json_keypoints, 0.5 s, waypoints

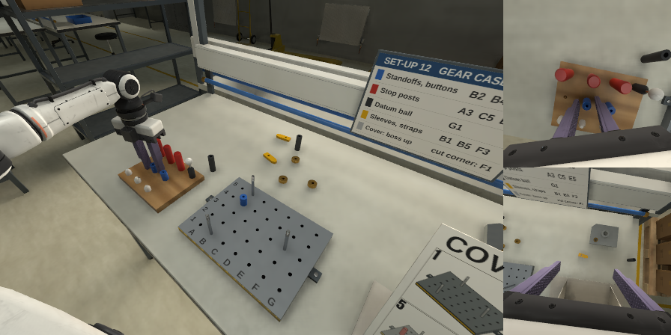R 438 -334 309, 28 -9 -95, -31 -95 0, 128. L 514 505 39, 0 0 -100, 3 -100 0, 37. Base. Camera 148 31 500, 69 27 -67, 37 -93 0
{"right": {"points": [403.8, -322.5, 424.1, 460.5, -263.2, 309.3, 414.9, -404.0, 309.6]}, "left": {"points": [513.8, 505.1, 159.1, 514.7, 476.6, 39.1, 512.7, 533.4, 39.1]}, "base": [0.0, 0.0, 0.000]}

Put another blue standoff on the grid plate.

{"left": {"points": [513.7, 505.1, 165.1, 514.1, 495.0, 45.1, 513.4, 515.0, 45.1]}, "base": [0.1, 0.0, 0.000]}
